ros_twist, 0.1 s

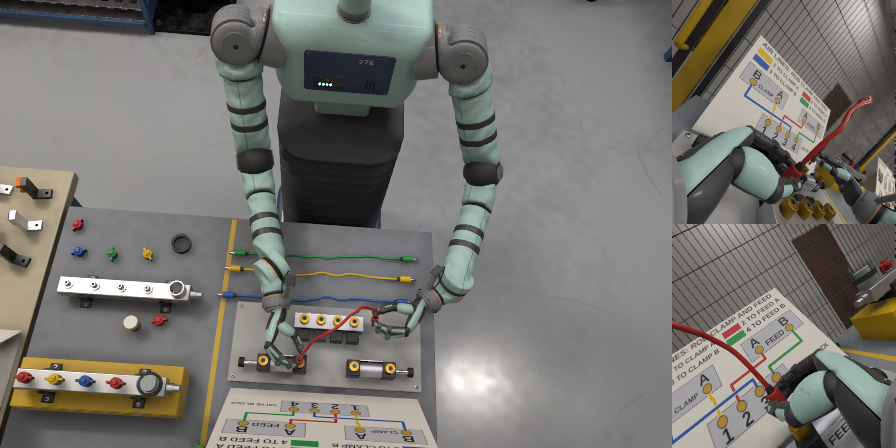R 642 -62 952, 64 76 -13, 76 -64 0, 10, tips 12 28 104, 17 50 106, 4 51 104. L 546 105 952, 1 -100 -5, -100 -1 1, 10, tips 13 -26 104, 18 -49 106, 3 -50 104. Base. Camera 859 -43 2120, -42 4 -91, -5 100 6

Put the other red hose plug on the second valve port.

right_twist: {linear: {x: -0.010, y: 0.002, z: -0.015}, angular: {x: 0.09, y: -0.07, z: 0.00}}
right_gripper: {position: 0.000}
right_thumb: {thumb_x: 0.000, thumb_y: 0.000, thumb_z: 0.000}
right_index: {index_x: 0.000, index_y: 0.000, index_z: 0.000}
right_middle: {middle_x: 0.000, middle_y: 0.000, middle_z: 0.000}
left_twist: {linear: {x: 0.000, y: 0.000, z: 0.000}, angular: {x: 0.00, y: 0.00, z: 0.00}}
left_gripper: {position: 0.000}
left_thumb: {thumb_x: 0.000, thumb_y: 0.000, thumb_z: 0.000}
left_index: {index_x: 0.000, index_y: 0.000, index_z: 0.000}
left_middle: {middle_x: 0.000, middle_y: 0.000, middle_z: 0.000}
cmd_vel: {linear: {x: 0.000, y: 0.000}, angular: {z: 0.00}}
